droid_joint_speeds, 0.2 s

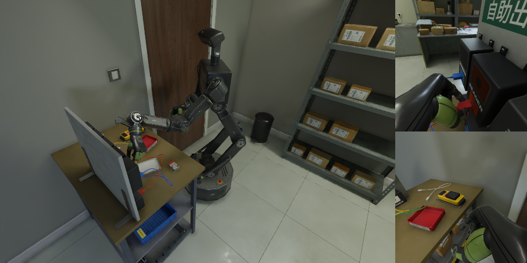R joints 10 4 -72 125 -37 -93 109, 323 95 121, 38 59 -71, 85 -53 0, 19, tips 15 23 124, 15 71 125, 6 43 74, -10 41 66, -21 39 59. L joints 51 21 14 65 -46 -93 108, 552 611 223, 45 43 -79, 67 -74 -2, 3, tips 16 -34 124, 16 -59 126, 6 -45 62, -10 -43 55, -22 -42 51. Torso joints 458. Base. Camera 336 1299 909, -13 -79 -60, -99 14 3

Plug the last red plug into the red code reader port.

[0.00, 0.00, 0.00, 0.00, 0.00, 0.00, 0.00, 0.81, 0.000, 0.000, 0.000, 0.000, 0.000, 0.000, 0.000, 0.000, 0.000, 0.000, 0.000, 0.000, 0.000, 0.000, 0.000, 0.07, 0.00, -0.02, -0.14, -0.03, 0.02, 0.06, 1.00, 0.000, 0.000, 0.000, 0.000, 0.000, 0.000, 0.000, 0.000, 0.000, 0.000, 0.000, 0.000, 0.000, 0.000, 0.000, 0.000, 0.000, 0.000, 0.00]
